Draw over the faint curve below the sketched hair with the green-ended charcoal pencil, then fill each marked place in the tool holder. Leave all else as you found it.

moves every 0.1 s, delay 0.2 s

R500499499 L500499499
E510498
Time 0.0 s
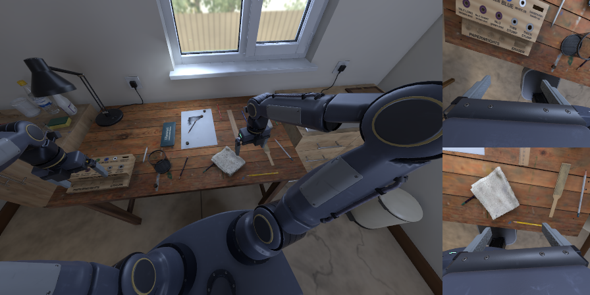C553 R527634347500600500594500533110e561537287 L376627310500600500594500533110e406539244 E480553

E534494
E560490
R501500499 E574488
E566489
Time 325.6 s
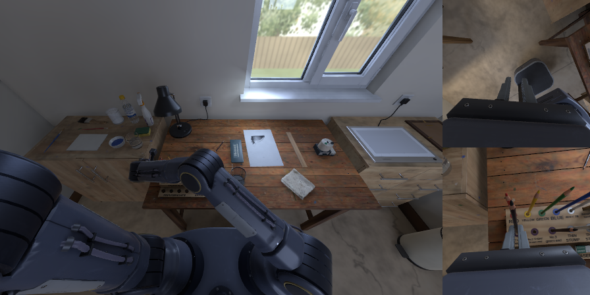C550 R420674354500587550600500500007e484583301 L378630248500600500565500576023e445533261 E500550

R501500496506500500500
hold
hold
hold
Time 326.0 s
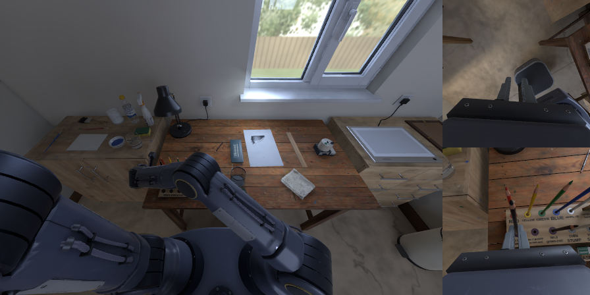C550 R420674353500582557600500500007e482583298 L378630248500600500565500576023e445533261 E500550

hold
R501503495507500500500
R501506492513500500500
R500508492513500500500
R501509495508500501500
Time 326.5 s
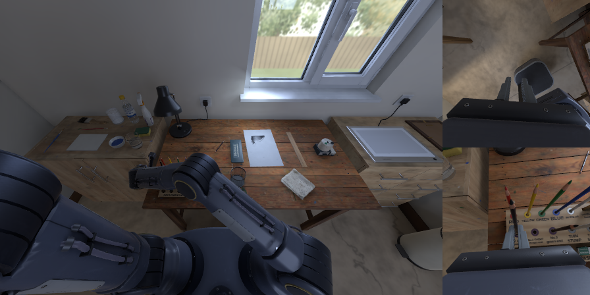C550 R420675353501581559600500499007e481583296 L377630248500600500565500576023e445533260 E500550

R501510498505500501500
R501511499503500500500
R501509499
R501507499501500500516
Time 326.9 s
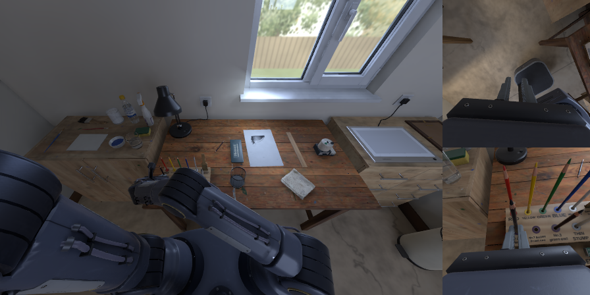C550 R420679351500571570600500500007e475586288 L378630248500600500565500576023e445533261 E500550

hold
R500500499500500500500
hold
hold
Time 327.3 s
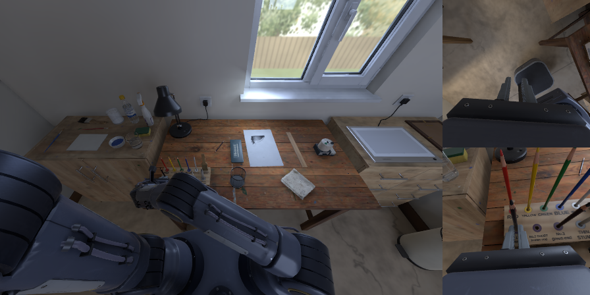C550 R420682351501570571600500499007e473588287 L378630248500600500565500576023e445533261 E500550

hold
hold
hold
hold
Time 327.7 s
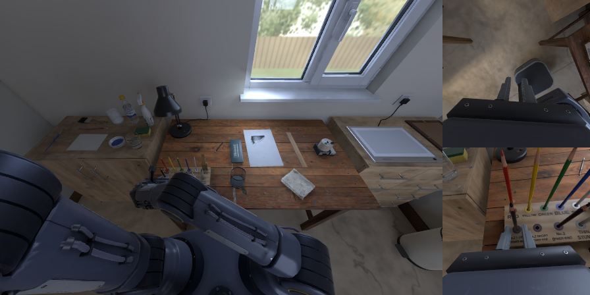C550 R420682351501570571600500499023e474588287 L378630248500600500565500576023e445533261 E500550

hold
hold
R502490486499499500500
R504481475498497500500e507476492
R508476480495492500500
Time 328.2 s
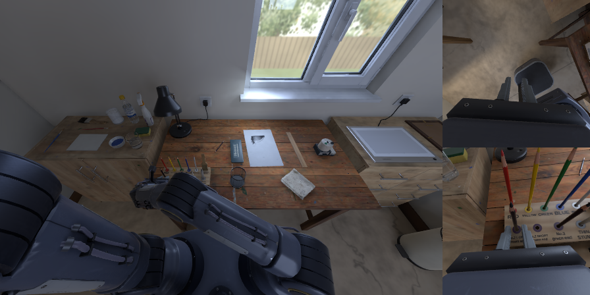C550 R420682350501570571600500499023e474588287 L378630248500600500565500576023e445533261 E500550

R514475494491486499504
R520474508486480498500
R524473515484476496506
R527473518483475494500
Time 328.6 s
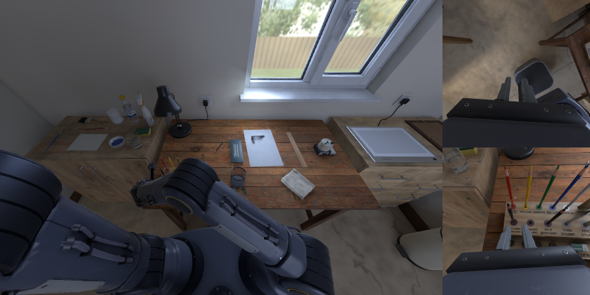C550 R423673344493576565599500511023e481574287 L378630248500600500565500576023e445533261 E500550

R527472519484474493500
R528471519485474492500
R528471518486474491503
R529470518486474489500
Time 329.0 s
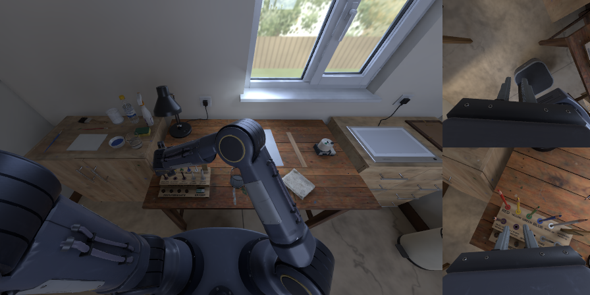C550 R435660352479591536586499551029e507564308 L377630248500600500565500576023e445533261 E500550

R531470518487473487500
R531471518489473486500
R531471518491474485504
R531471519493475485500
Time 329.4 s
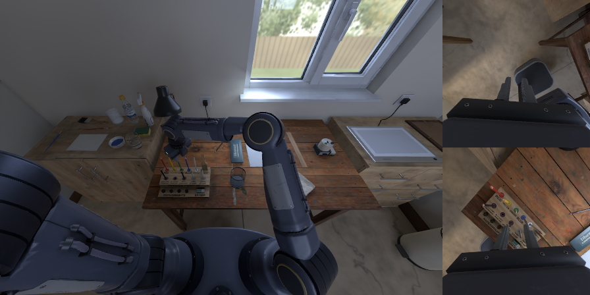C550 R448647360486599510560500580032e524569321 L377630248500600500565500576023e444533260 E500550

R532471520494474484500
R532473521496474483500
R531478522497474483500
R529494525499473484500
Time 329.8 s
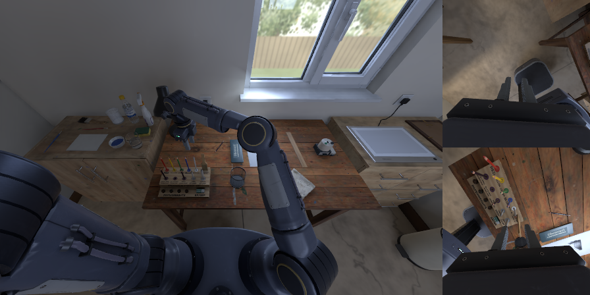C550 R461635369507600498525500597036e521574324 L377630248500600500565500576023e444533260 E500550

R526515528501472486500
R523532530503472488500
R521542531504472489500
R520547532504471490500e508517512
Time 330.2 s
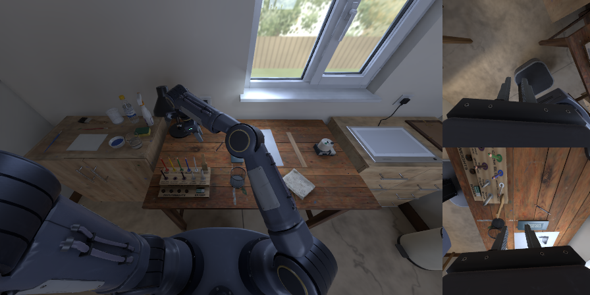C550 R473636380528596504485500599036e514581324 L377630248500600500565500576023e445533260 E500550

R519548533505470491500e512517513
R518547533506471492500
R517546532507472492500
R517546532507472493500
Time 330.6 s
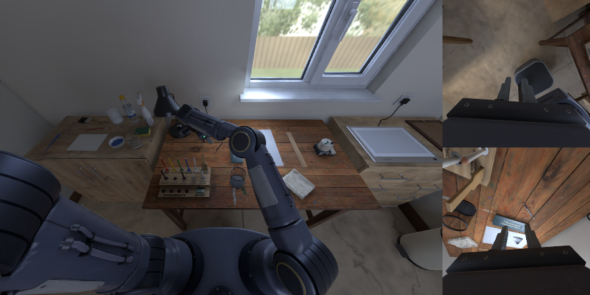C550 R481656394536590524445500584036e517588329 L377630248500600500565500576023e445533260 E500550

R515544530507474495500
R512535524505482497500
R509526518504490499500
R506516511503495500500
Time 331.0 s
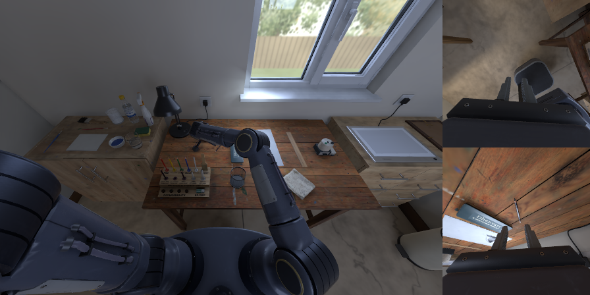C550 R488676408532584545418501557036e522594333 L377630248500600500565500576023e445533260 E500550

R504509506501497500500
R502503502
R501501500
R501500500501500500500
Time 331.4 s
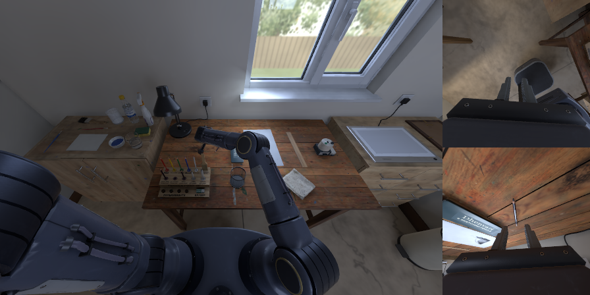C550 R490682413529582549414500550036e523599334 L377630248500600500565500576023e444533260 E500550

hold
hold
hold
R506512507500500500494
R511525515500500500487
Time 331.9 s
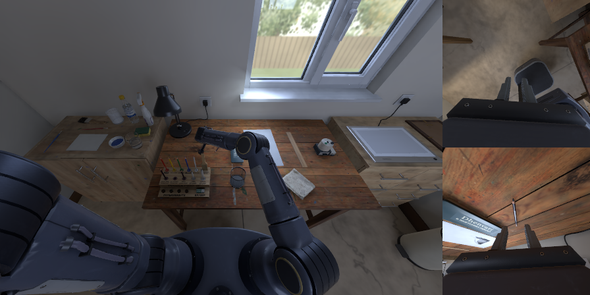C550 R490683413529582550414500550036e523599334 L377630248500600500565500576023e444533260 E500550

R513528517
R511522514500500500492
R507515509
R504509504
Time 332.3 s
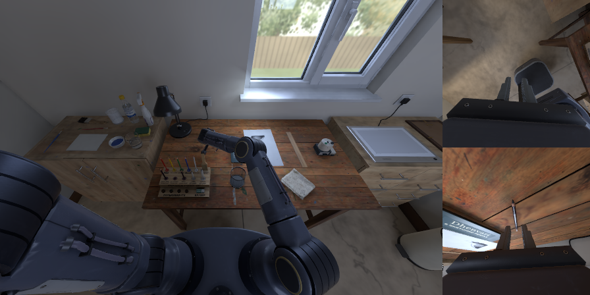C550 R493691418529582549414500550023e522608336 L377630248500600500565500576023e445533260 E500550

R502504501
hold
hold
R501499499500500500479
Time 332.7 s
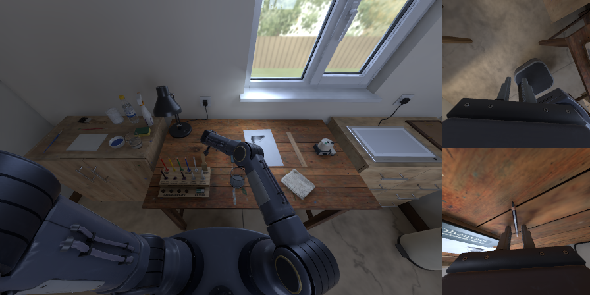C550 R495696421529582549414501550021e522614336 L377630248500600500565500576023e444533260 E500550

hold
hold
hold
hold
hold
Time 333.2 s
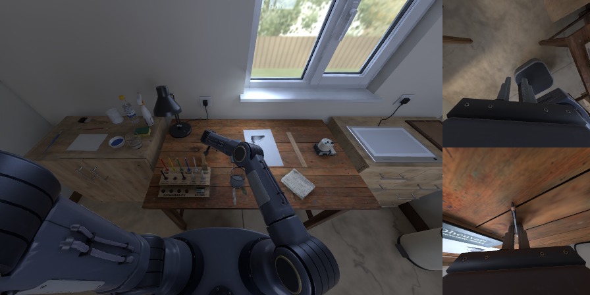C550 R495696421529582549414501550007e522614336 L377630248500600500565500576023e444533260 E500550

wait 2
R500488498500501501500
R500475496500503501500
R500466487497509502500e505478499
R500467475494515504500e506477499
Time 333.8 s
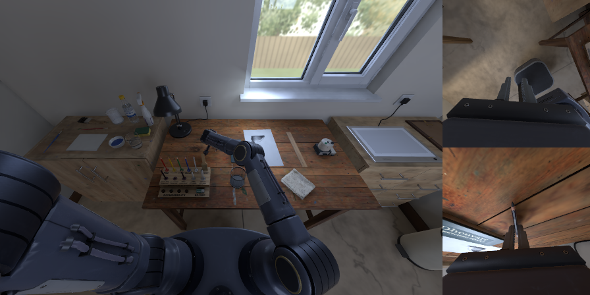C550 R495693420529582549414500551007e522613336 L377630248500600500565500576023e444533260 E500550

R499466465492521507500
R498467458491526509500
R498467455491528510500
R498467454492529511500
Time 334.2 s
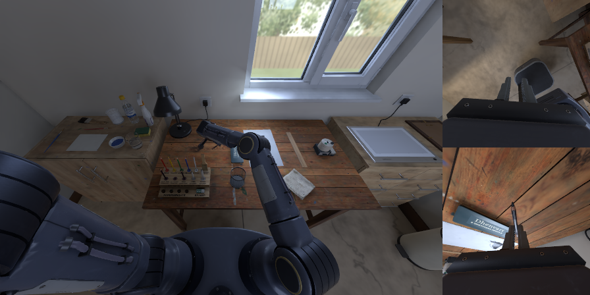C550 R495679409533588534430499571007e525601335 L377630248500600500565500576023e444533260 E500550

R497466454493529512500
R496466455494529512500
R496467456495529513500e527471491
R495466456496530514500e531470489
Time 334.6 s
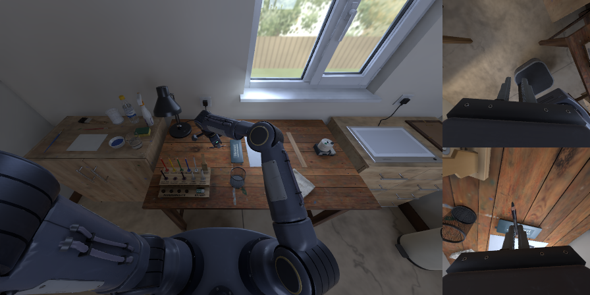C550 R493665390527596512465498594007e531587333 L377630248500600500565500576023e444533260 E500550

R495467458498529514500e531468485
R494466458500529514500e531466480
R492469459501528514500
R488472461502528514500
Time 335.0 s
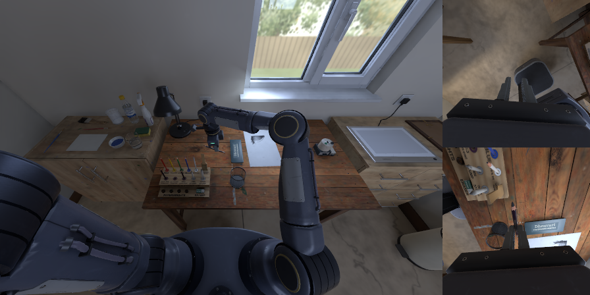C550 R490650372509600501508499600007e544573327 L377630248500600500565500576023e444533260 E500550

R482478463504528514500
R477484465506528513500
R473487466508528513500
R472488468509527512500
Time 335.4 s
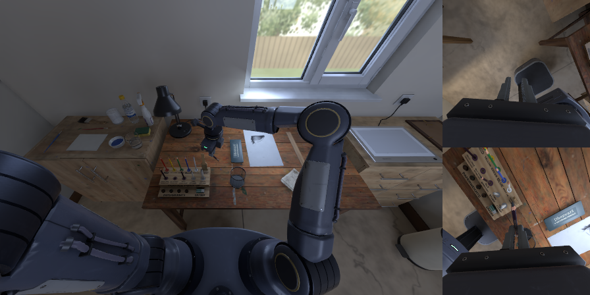C550 R484640356490599507548499588007e553559316 L377630248500600500565500576023e444533261 E500550

R472488468510527512500
R474489469511527511500
R475489470512528509500
R475489470513527507500e466484469
